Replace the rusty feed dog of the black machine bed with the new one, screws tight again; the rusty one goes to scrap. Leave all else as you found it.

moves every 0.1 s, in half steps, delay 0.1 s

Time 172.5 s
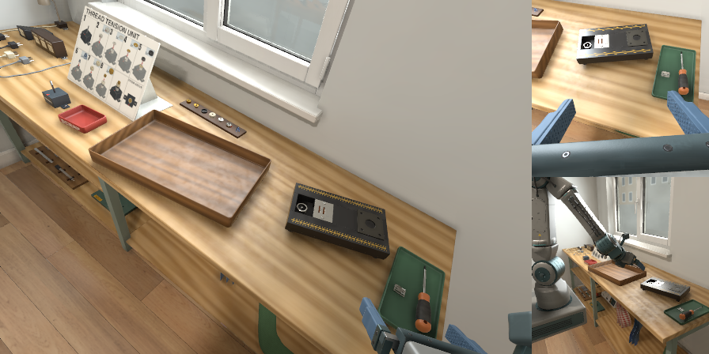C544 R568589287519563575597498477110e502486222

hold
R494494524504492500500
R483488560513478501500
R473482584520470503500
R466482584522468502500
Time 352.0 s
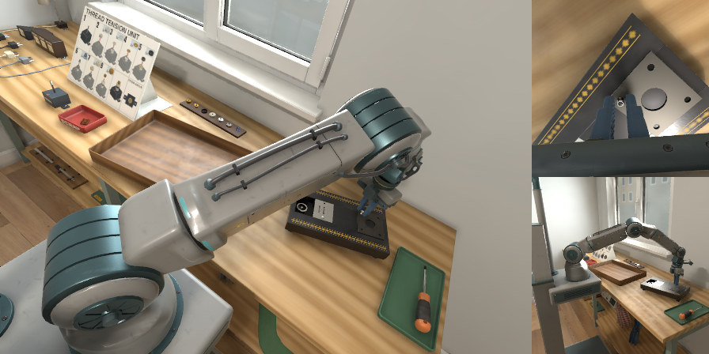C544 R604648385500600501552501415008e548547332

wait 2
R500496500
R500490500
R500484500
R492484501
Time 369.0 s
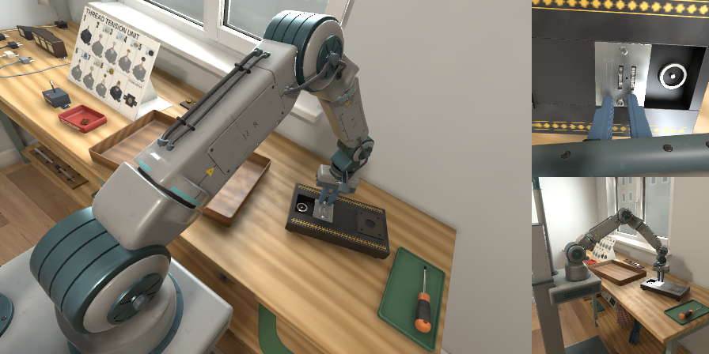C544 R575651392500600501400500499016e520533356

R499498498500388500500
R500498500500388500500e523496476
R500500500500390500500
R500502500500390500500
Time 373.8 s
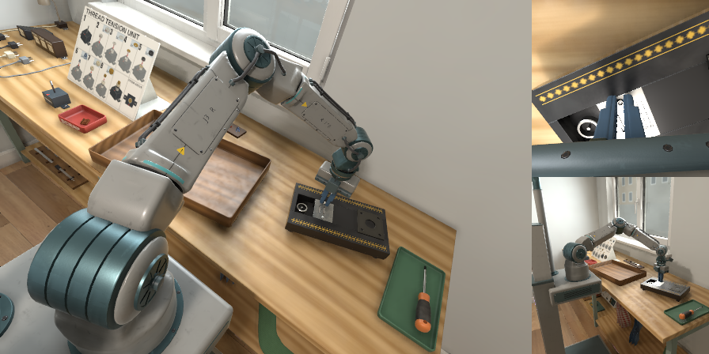C544 R575651392500600501585501448007e499550377

R500500500500604500500
R500500500500566500500
R500500500500526500500
hold
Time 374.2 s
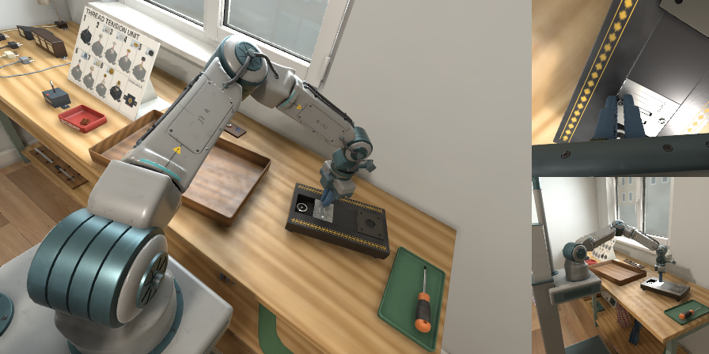C544 R575651392500600501532501405007e496555379

hold
R500500500500500500510
R500500500500500500509
hold
hold
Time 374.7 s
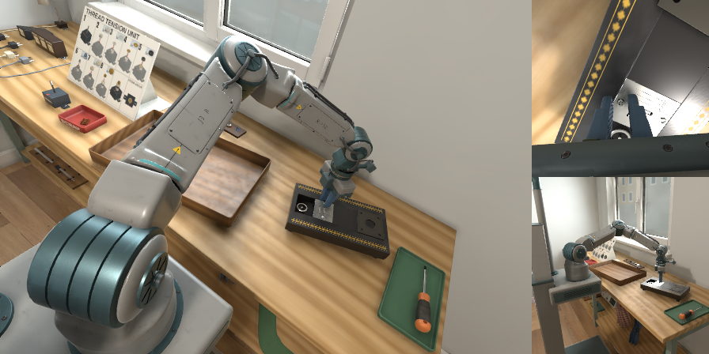C544 R575651392500600501531501405016e496555379

R500500500500492500500
R500500500500456500500
R500500500500416500500
R501500497500394500500e513482490
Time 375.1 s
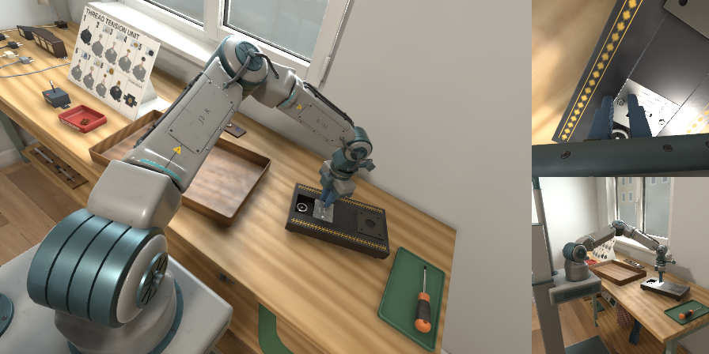C544 R575651392500600501536501407016e497554379

R502500499500388500500
R500500500500388500500
R500498500500388500500
R499498498500388500500
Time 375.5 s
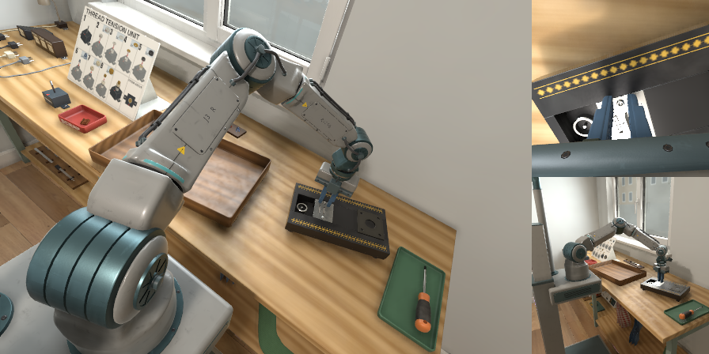C544 R575651392500600501594500466016e500550377

R498500501500388500500e514480486
R500500500500390500500
R500500500500390500500
R502498499500388500500
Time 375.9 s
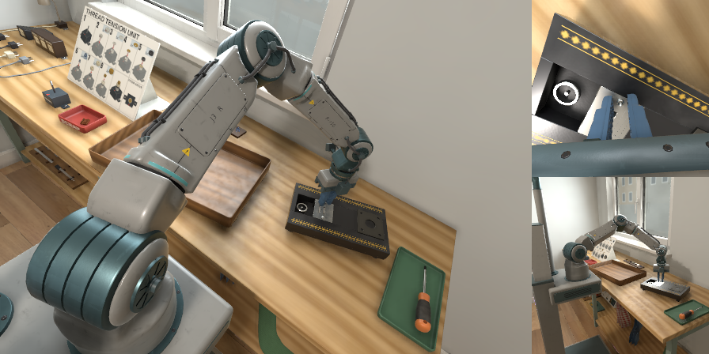C544 R575651392500600501590500543016e503545373

R500500500500388500500
R500500500500388500500e520482479
R500500500500390500500
R500500500500390500500
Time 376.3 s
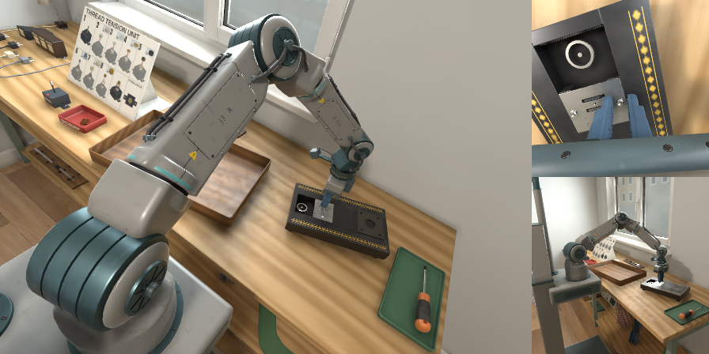C544 R575651391500600501541499591016e508540369

R500498500500388500500
R500498500500388500500
R500500500500388500500
R500500500500390500500e523486476
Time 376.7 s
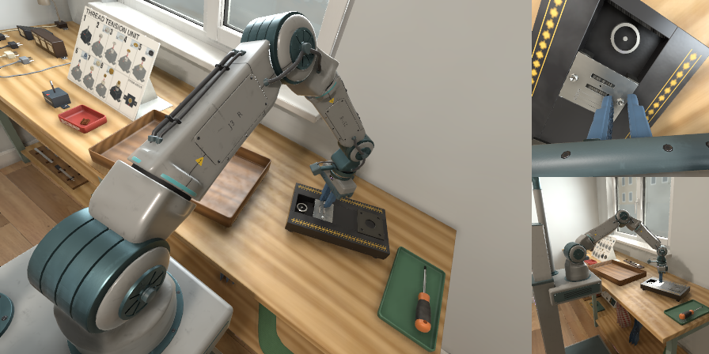C544 R575651391500600501463499593016e513536363

R500500500500390500500
R498500501500390500500
R499500498500388500500
R499500498500388500500
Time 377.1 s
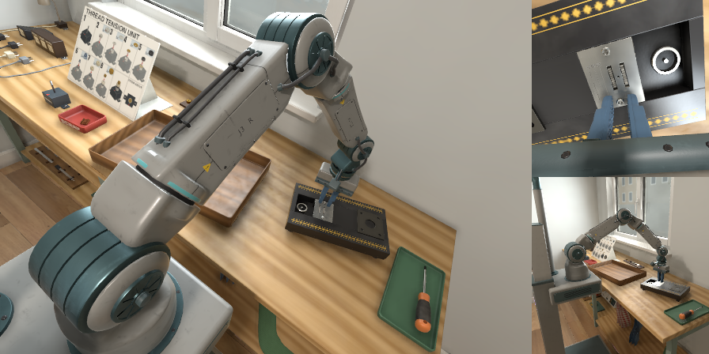C544 R575651392500600501404500530016e519534358

R500500500500390500500
R500498500500390500500e523496476
R502498499500388500500
R500500500500388500500
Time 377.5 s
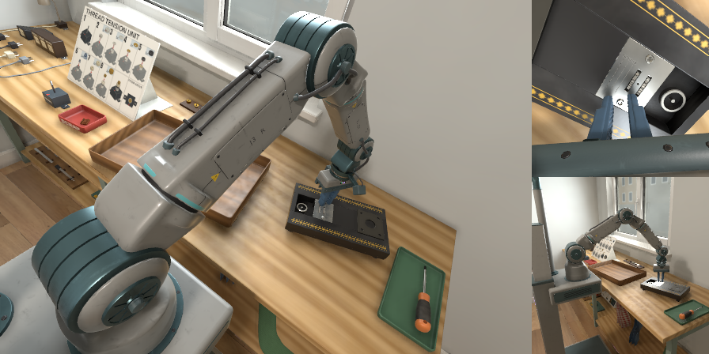C544 R575651391500600501412500452016e524532352

R500500500500390500500
R500500500502390499500
R500500500502390499500
R500500500500388500500
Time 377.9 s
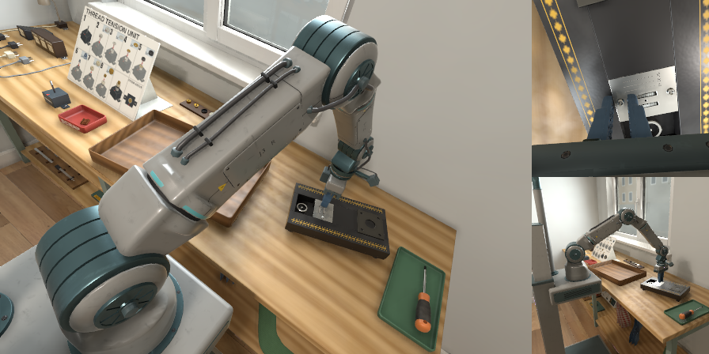C544 R575651391500600500464500407016e530532346

R500500500500396500500e521504477
R500500500500434500500
R500500500500474500500
hold
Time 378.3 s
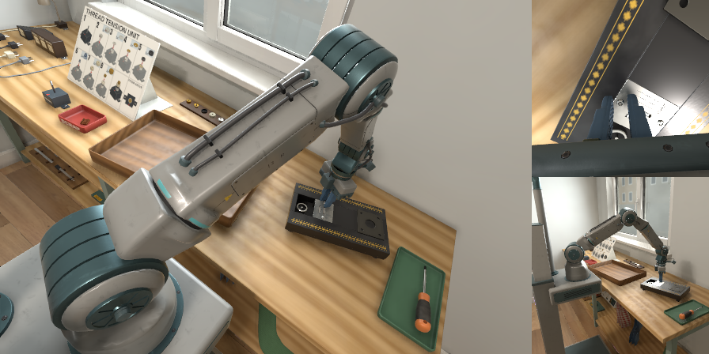C544 R575651391500600501537501407016e534532341

hold
R499500498500502500484
hold
R498498501
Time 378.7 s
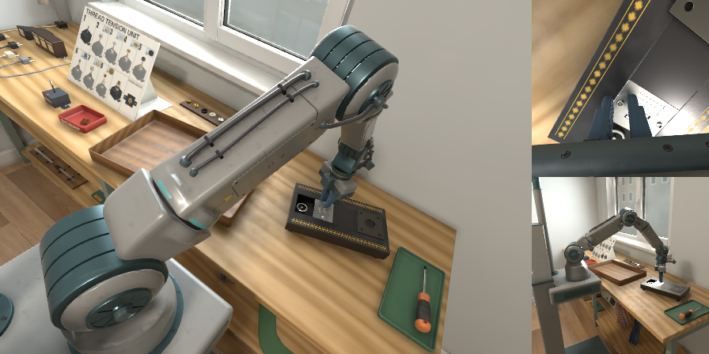C544 R575651391500600501542501409016e535532341

hold
R498498501500506500500
R500498500500544500500
R500500500500586500500
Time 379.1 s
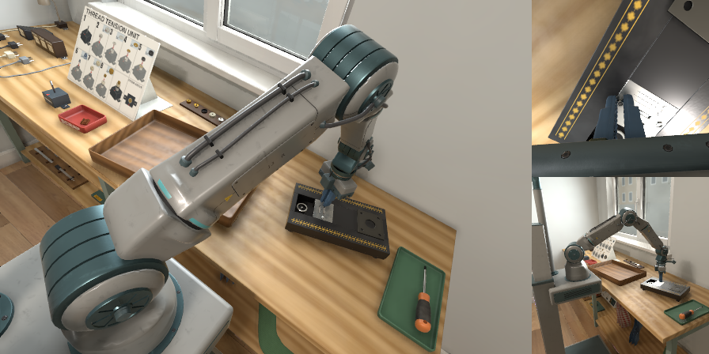C544 R575651391500600501540501408007e534532341

R500500500500608500500
R500500500500610500500
R498500501500610500500
R498500501500612500500
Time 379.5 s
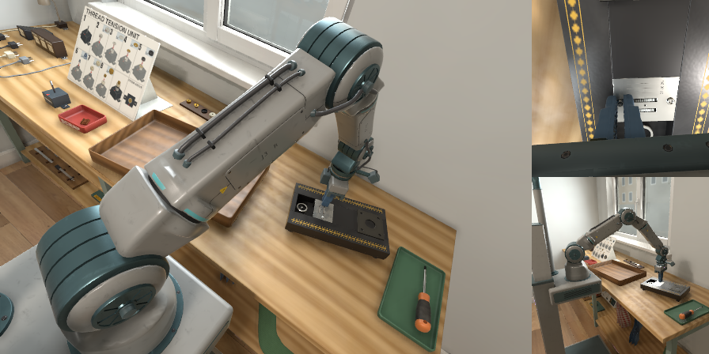C544 R575651391500600501482501402007e530532346

R498500501500612500500
R500500500500612500500e470504533
R500500500500610500500
R500500500500610500500
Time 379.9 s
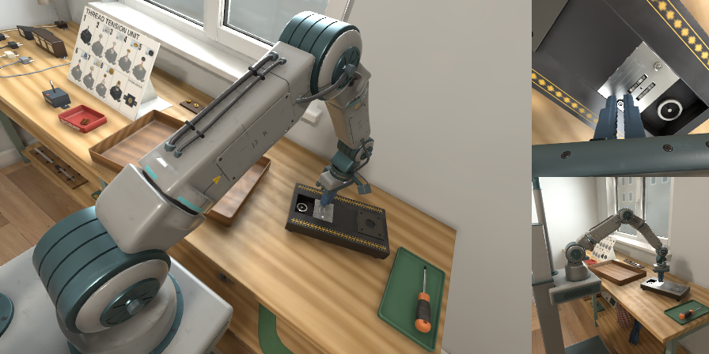C544 R575651391500600501412501453007e524532352

R501500502501612502500
R501500502500612500500
R501500502500610500500e467512532
R501500502500610500500
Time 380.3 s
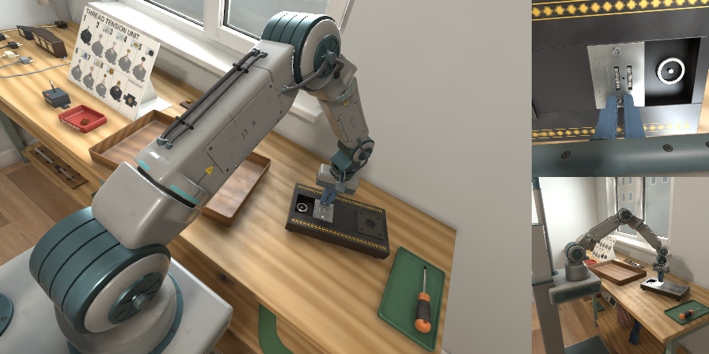C544 R575651391500600501405500530007e519534358

R501500502500612500500
R501500502500612500500
R501500502500612500500
R503500501500612500500
